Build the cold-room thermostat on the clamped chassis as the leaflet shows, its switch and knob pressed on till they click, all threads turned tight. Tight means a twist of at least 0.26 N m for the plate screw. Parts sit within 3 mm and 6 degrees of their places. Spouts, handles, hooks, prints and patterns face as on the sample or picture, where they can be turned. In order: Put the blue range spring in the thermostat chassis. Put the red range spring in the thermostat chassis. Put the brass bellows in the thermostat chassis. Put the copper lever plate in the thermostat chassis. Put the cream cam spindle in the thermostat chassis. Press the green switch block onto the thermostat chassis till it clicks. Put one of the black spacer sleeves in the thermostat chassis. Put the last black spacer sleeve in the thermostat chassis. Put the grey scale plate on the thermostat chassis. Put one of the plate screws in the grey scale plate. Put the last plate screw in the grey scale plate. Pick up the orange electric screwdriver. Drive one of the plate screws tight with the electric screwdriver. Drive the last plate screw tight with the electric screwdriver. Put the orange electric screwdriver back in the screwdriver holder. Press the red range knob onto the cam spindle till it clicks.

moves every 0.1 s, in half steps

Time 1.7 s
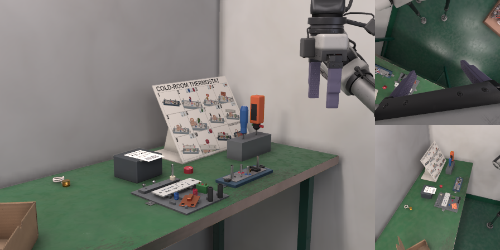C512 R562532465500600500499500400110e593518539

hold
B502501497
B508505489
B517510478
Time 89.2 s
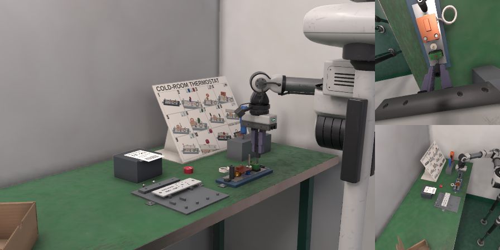C512 R556599612500600500429500570015e645547594

R500528500
R500532500
R500534500
R500530500
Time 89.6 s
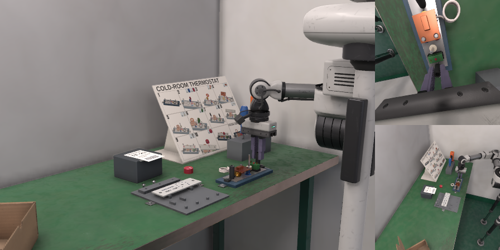C512 R556605612500600500429500570015e645550595

R500522500
R500514500
hold
hold
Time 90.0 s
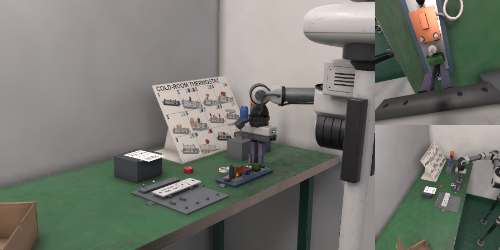C512 R556608612500600500429500570015e645551595

R500502500500500500510
R500502500500500500509
hold
hold
hold
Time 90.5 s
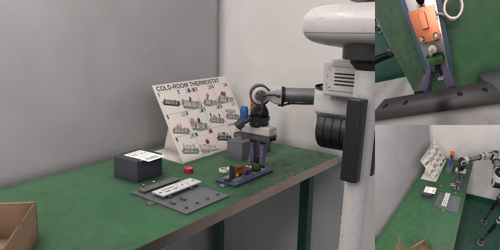C512 R556608612500600500429500570024e645551595

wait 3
R500486500
R500470500
R498450501
R496438498
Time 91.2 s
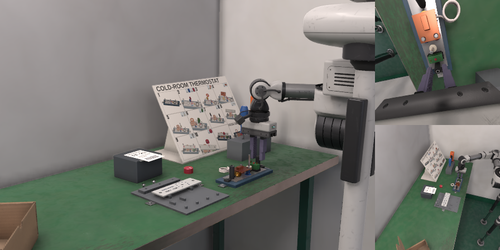C512 R556603612500600500429500570024e645548594

R481448487
R463468474500498500536
R437492458
R417504446
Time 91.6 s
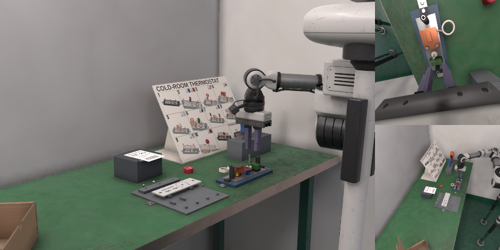C512 R549595607500600500428500570024e639543598

R408510438
R404510436
R404510436
R404512436
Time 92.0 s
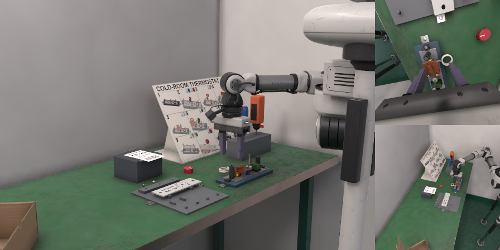C512 R529597594500600501428500570060e619541606

R404510436
R407510437500498500500e383504518
R407510437e381502509
R404512436e383502502
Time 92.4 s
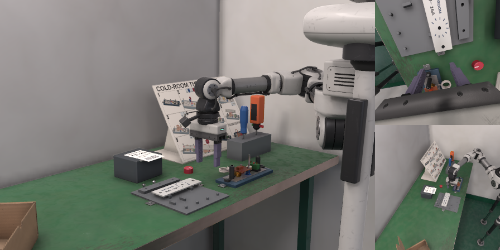C512 R510600581500600501428500569060e595541610

R405510438
R411512441
R430524452500500500500
R451536465
